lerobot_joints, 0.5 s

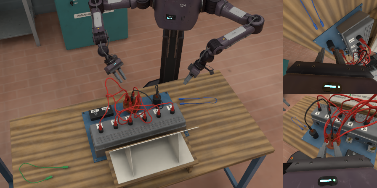R joints 62 79 -70 99 -45 21 -122, 544 -293 226, 41 60 -69, 83 -56 0, 23. L joints 93 56 -105 115 -45 0 42, 485 97 200, 24 -49 -84, 92 -17 35, 34. Torso joints 803. Base. Camera 1816 -38 1590, -65 -7 -76, -12 99 1
{"right_j1.pos": 61.6, "right_j2.pos": 78.9, "right_j3.pos": -69.7, "right_j4.pos": 99.3, "right_j5.pos": -44.8, "right_j6.pos": 20.6, "right_j7.pos": -121.9, "right_grip.pos": 21, "left_j1.pos": 92.8, "left_j2.pos": 56.3, "left_j3.pos": -104.6, "left_j4.pos": 115.0, "left_j5.pos": -45.4, "left_j6.pos": 0.1, "left_j7.pos": 41.8, "left_grip.pos": 31, "t1.pos": 803.4, "forward.pos": 0.0, "left.pos": 0.0, "turn_left.pos": 0.0}

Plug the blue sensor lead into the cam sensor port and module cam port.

{"right_j1.pos": 62.0, "right_j2.pos": 79.1, "right_j3.pos": -69.5, "right_j4.pos": 99.6, "right_j5.pos": -45.3, "right_j6.pos": 20.7, "right_j7.pos": -121.6, "right_grip.pos": 20, "left_j1.pos": 79.3, "left_j2.pos": 51.9, "left_j3.pos": -108.0, "left_j4.pos": 104.4, "left_j5.pos": -38.7, "left_j6.pos": 1.7, "left_j7.pos": 57.2, "left_grip.pos": 31, "t1.pos": 798.4, "forward.pos": -0.1, "left.pos": 0.0, "turn_left.pos": 0.0}
